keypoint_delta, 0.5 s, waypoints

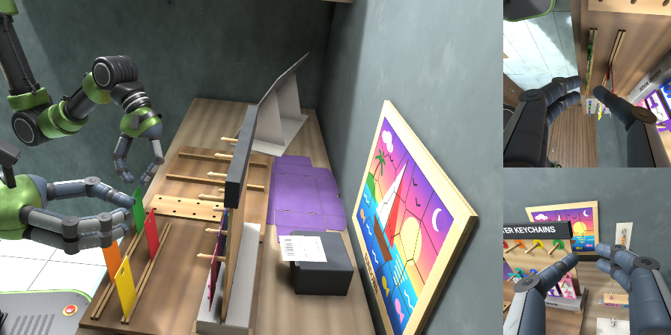R -135 292 371, 99 8 11, 11 0 -99, 22, tips 0 -20 145, 12 19 147, -12 19 146. L -212 462 715, -2 87 -50, 99 -5 -12, 15, tips 0 17 146, 12 -15 147, -12 -16 147. Base. Camera 614, 5 50 86, 100 -9 0

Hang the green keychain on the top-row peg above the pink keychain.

R501501500500500495499500504t500500500i500500500m500500500 L507553499497499499498499500t500500500i500500500m500500500 B500500500
